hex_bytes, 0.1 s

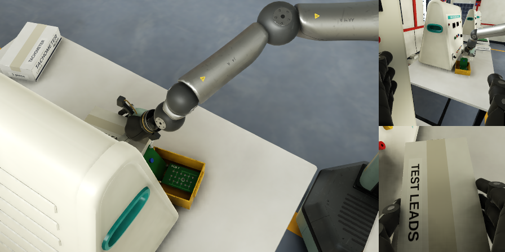R -177 939 647, -64 71 29, 41 0 91, 94, tips 0 -59 145, 23 53 147, 0 53 147, -23 53 147. L 557 642 219, -98 7 18, 18 2 98, 126, tips 0 76 145, 23 -74 147, 0 -74 147, -23 -74 147. Camera 1755, 2 81 58, 100 -3 0

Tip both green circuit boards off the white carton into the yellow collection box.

7EE7ED7A580B8017F65DE800800800800800800800800800800800800800800800800800800000800800800800800800800800800800800800
